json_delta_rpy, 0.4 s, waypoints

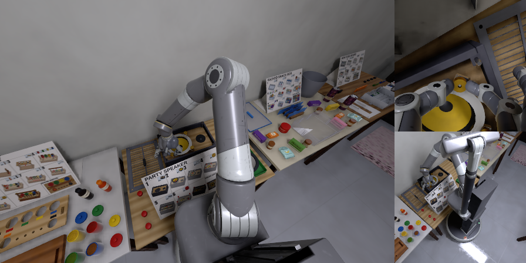R 515 132 153, 0 0 -100, 41 91 0, 18, tips 0 -22 175, 30 94 176, 0 19 178, -30 95 176. Base. Camera 13 132 939, 61 -21 -77, -32 -95 0

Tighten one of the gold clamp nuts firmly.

{"arm": {"position": {"x": 0.4, "y": 1.0, "z": -0.1}, "rotation": {"roll": 0.1, "pitch": 0.0, "yaw": -0.4}, "grip": 0.18, "thumb": {"thumb_x": 0.0, "thumb_y": -5.1, "thumb_z": 0.4}, "index": {"index_x": 0.0, "index_y": 0.5, "index_z": -0.1}, "middle": {"middle_x": 0.0, "middle_y": 4.7, "middle_z": 0.3}, "ring": {"ring_x": 0.0, "ring_y": -0.4, "ring_z": 0.2}}, "base": {"forward": 0.1, "left": 0.0, "turn_left": 0.0}}
